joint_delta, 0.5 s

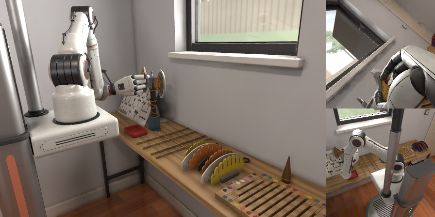R joints -60 49 114 141 -130 112, 531 264 339, 100 -1 7, -3 -97 24, 16, tips 24 40 155, 24 93 157, 9 62 106, -14 57 94, -31 55 84. Torso joints 585. Base. Camera -131 -900 555, 52 80 -29, 83 -55 -4

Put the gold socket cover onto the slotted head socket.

R588299679364765230501t500500500i500500500m500500500r500500500l500500500
